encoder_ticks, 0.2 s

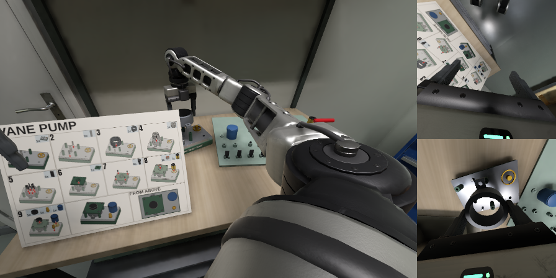R joints 79 53 -56 63 -108 109 29, 518 -440 156, 0 0 -100, -40 -92 0, 84. L joints 108 18 -76 90 -72 109 -103, 403 39 288, 0 0 -100, 0 100 0, 110. Torso joints 429. Base. Head -52 36. Camera 95 -69 437, 50 -64 -59, -79 -62 0
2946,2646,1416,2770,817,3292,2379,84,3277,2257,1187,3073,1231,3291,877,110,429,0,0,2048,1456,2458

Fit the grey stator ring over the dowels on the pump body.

2947,2601,1413,2746,801,3286,2378,74,3277,2258,1188,3077,1231,3290,878,110,429,0,0,2048,1457,2458
